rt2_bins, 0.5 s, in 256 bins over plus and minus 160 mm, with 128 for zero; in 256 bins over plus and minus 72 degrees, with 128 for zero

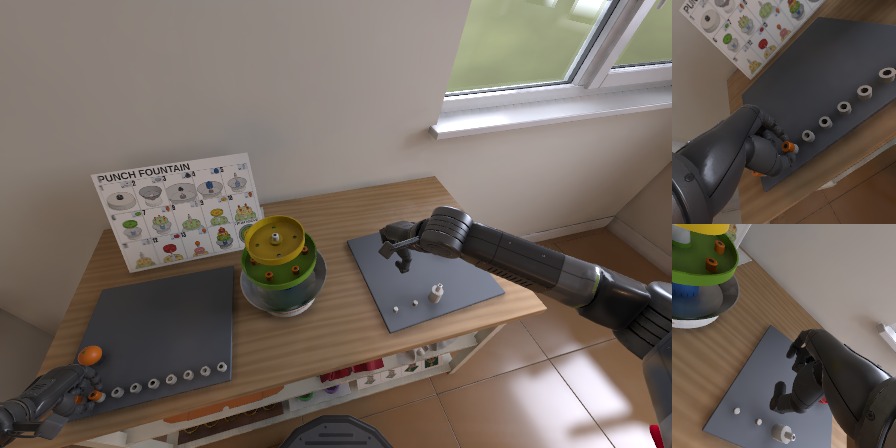R 474 -139 918, 0 0 -100, 94 35 0, 25, tips 16 19 106, 16 75 107, 6 44 74, -10 41 66, -21 39 60. L 208 519 790, 0 0 -100, -99 -12 0, 9, tips 15 -30 124, 16 -64 126, 6 -44 74, -9 -40 66, -22 -39 59. Base. Head 0 46. Camera 72 1 1459, 69 0 -72, 0 -100 0

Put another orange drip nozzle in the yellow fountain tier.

0 128 128 128 128 128 128 187 128 128 128 128 128 128 128 128 128 128 128 128 128 128 128 128 128 128 128 128 128 255 128 123 127 128 135 126 128 128 128 128 128 128 128 128 128 128 128 128 128 128
